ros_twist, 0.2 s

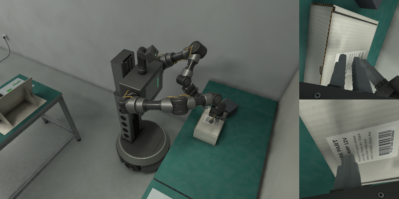R 642 24 871, 4 31 -95, -100 2 -4, 0. L 534 68 905, 68 5 -73, 73 -1 68, 12. Base. Camera 709 -1061 2097, -35 61 -71, 88 47 -3

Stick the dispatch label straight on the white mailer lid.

right_twist: {linear: {x: -0.082, y: 0.003, z: 0.001}, angular: {x: 0.00, y: 0.00, z: 0.00}}
right_gripper: {position: 0.002}
left_twist: {linear: {x: 0.003, y: 0.212, z: 0.065}, angular: {x: -0.14, y: 0.23, z: -0.12}}
left_gripper: {position: 0.052}
cmd_vel: {linear: {x: 0.000, y: 0.000}, angular: {z: 0.00}}
